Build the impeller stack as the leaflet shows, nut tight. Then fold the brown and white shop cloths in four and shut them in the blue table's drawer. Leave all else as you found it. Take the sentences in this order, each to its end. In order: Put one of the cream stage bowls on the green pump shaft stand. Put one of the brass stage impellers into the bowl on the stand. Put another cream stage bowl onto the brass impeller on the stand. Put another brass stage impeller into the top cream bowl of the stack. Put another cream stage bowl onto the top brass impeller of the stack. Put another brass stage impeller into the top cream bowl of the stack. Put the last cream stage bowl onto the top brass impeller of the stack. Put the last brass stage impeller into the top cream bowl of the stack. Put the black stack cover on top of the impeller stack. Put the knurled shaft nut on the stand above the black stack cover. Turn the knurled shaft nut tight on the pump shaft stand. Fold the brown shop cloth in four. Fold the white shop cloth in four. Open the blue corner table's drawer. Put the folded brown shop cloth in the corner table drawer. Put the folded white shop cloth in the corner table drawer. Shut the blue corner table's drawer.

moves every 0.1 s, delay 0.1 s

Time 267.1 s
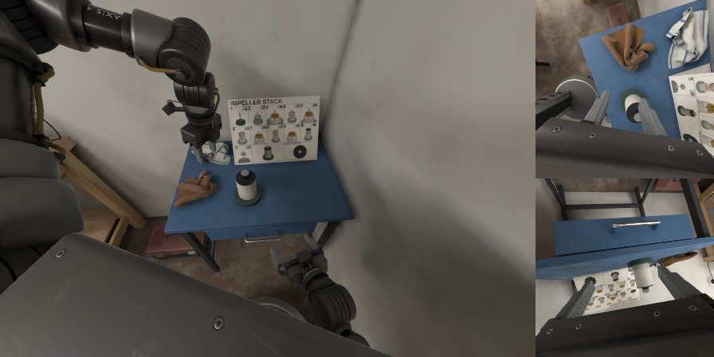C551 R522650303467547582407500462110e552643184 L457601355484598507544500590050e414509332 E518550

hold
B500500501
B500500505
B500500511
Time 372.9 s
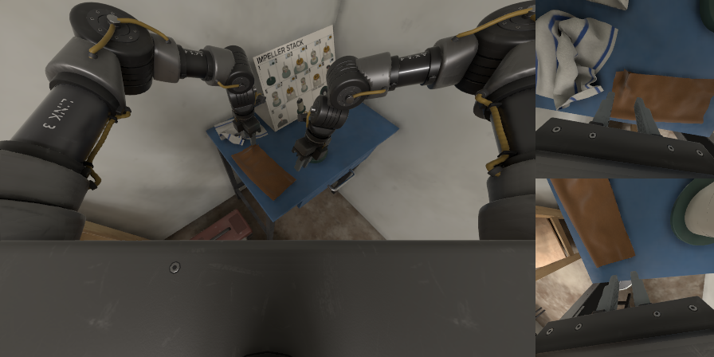C563 R533632329483598488580521556022e600537325 L487643367504600503558500418035e441544332 E500562

R505467499502499496500 L495496496498500502500
R504470499502499497500 L495497497
R503475499501500498500 L496498497499500502500
R503482500501500498500 L497498498
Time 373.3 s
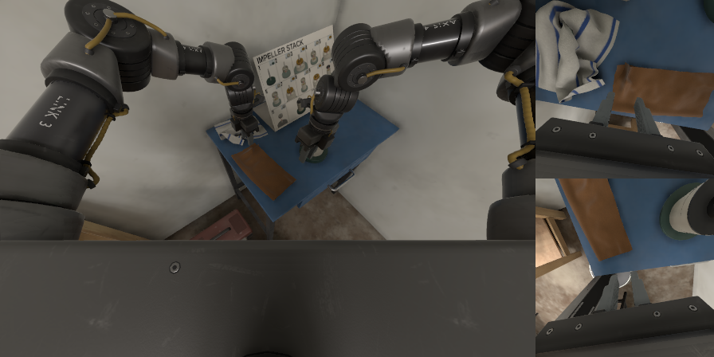C562 R535619329487599491580516558022e600528323 L485642365501600500558500418035e441543332 E500562

R502489500 L499499498499500501500
R501495500
R500498500 L499500500
hold
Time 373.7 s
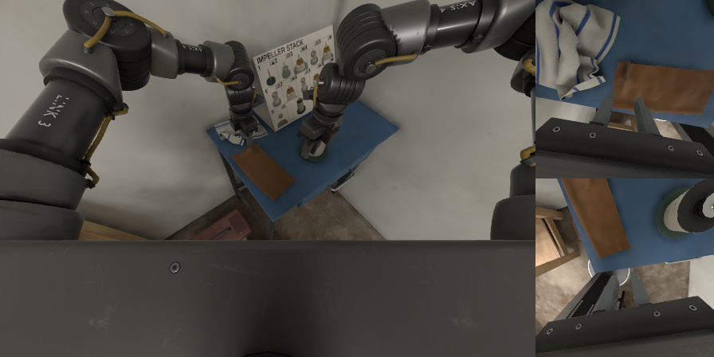C562 R536615329489599491580514558022e600526323 L484641365500600499558499418035e441543332 E500562

hold
R498501500500502500528 L499498500
R496502501500505499500 L497497500
R493503502500508499500 L494495500501499500500
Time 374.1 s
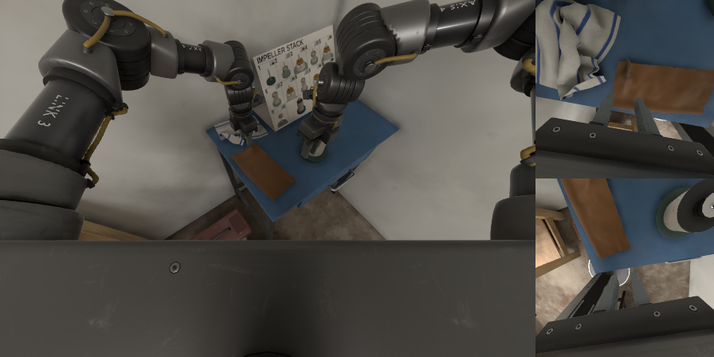C562 R535615329489599491581514556022e600526323 L484641365500600499558500418035e441542332 E500562

R490504503500511498500 L491494501501498500500
R487506504500515498500 L488491501500498499500
R485507504500518497500e482504506 L486490501500498499500
R485507504500519497500e481502505 L486489501500498499500
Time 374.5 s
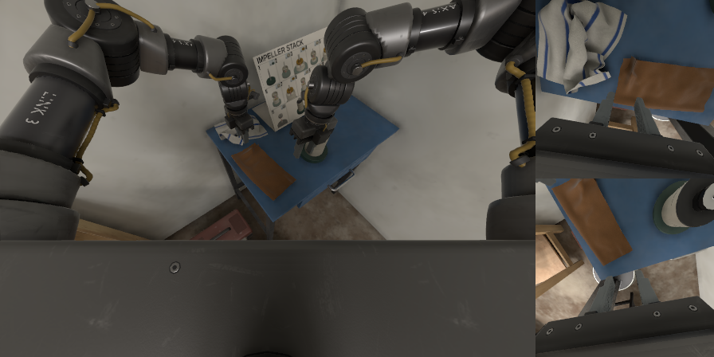C562 R531617331490599493590512541045e595527325 L480638365501600500559500420035e437540331 E500562

R484506505500519497500 L486489501501497499500
R484506505500519498500 L486489501
R485507505499519498500 L486490501500498499500
R485508504499519498500 L487490501500498499500
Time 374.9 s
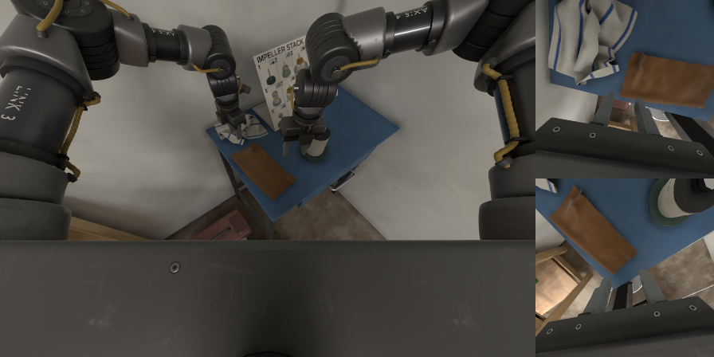C562 R525619333492600495598508516050e588528327 L475633366502600501562500421035e430537331 E500562

R485509505500519497500 L487489501500497499500
R484511506500518497500 L487490501
R484514506500518498500 L487491501501498499500
R484517507501519499500 L487492502501498499500
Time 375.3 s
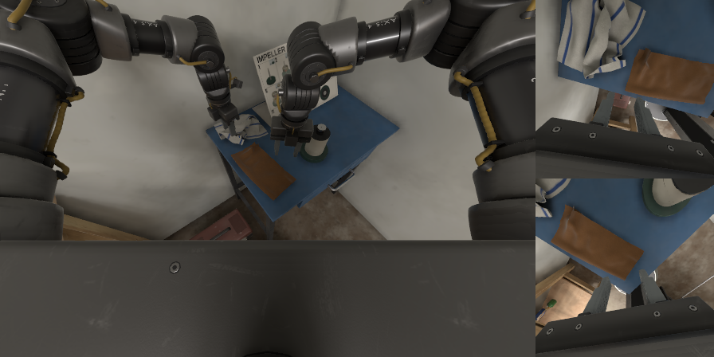C562 R519623335495600495599505490050e580532329 L469629366503600501564499423035e425534330 E500562

R484519508501519498500 L488492502501498499500
R483520508501519498500 L488493502500498499500
R483520508501519498500 L488493502
R483521508501519499500 L487493502501498499500
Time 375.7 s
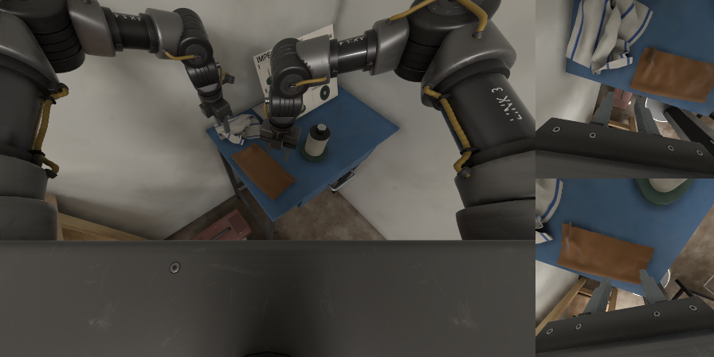C563 R513631338497600497593502464050e571538330 L464626367505600503567499425035e419532328 E500562

R484521508501519499500 L487493502
R484520508501518499500 L488493502501498499500
R484520508501518498500 L489493502
R484521508501518498500 L488493501500498499500e491493496
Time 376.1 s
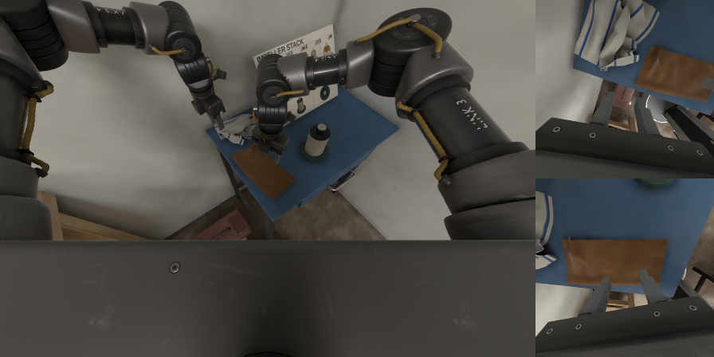C563 R506639341498600499581501441050e563546331 L459623368506600504568499427035e414531327 E500562

R485521507501517499500 L488493501
R488522505500513499500 L489494502501498499500
R492521504500509499500 L492495502
R496523502500505500500 L494496501
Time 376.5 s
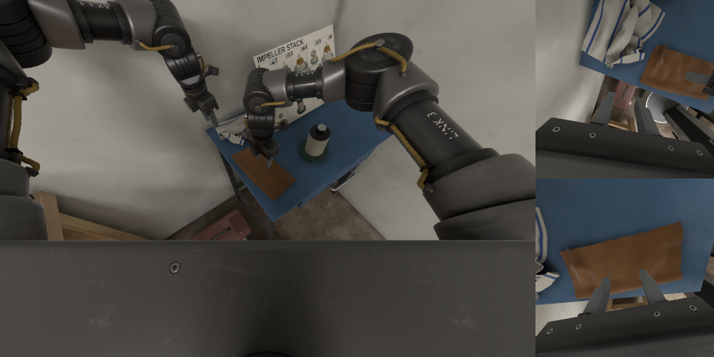C562 R501648344500600499567499426050e554554330 L455621369507600505570499428035e410528325 E500562

R498523501 L495496501500499500500
R500521501501501500500e495511498 L496497500
R500518500 L496497500
R500513499
